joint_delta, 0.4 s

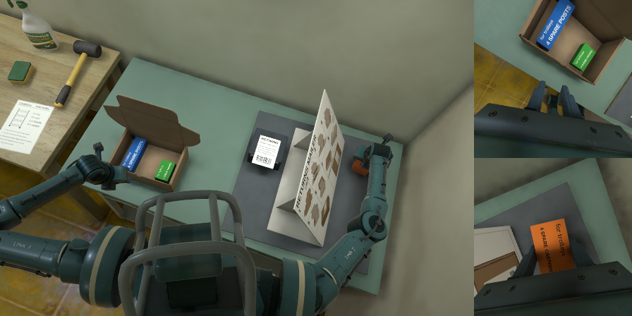R joints 67 41 -70 34 72 -57 10, 640 -503 54, 35 -11 -93, -29 -96 1, 59. L joints 63 94 -75 132 80 -66 53, 344 345 157, 25 -11 -96, 19 -97 16, 31. Torso joints 435. Base. Camera -33 -58 1262, 44 3 -90, 17 -98 5

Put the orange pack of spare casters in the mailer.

R566555464594511430544498 L500500500500500500500500 B500500500
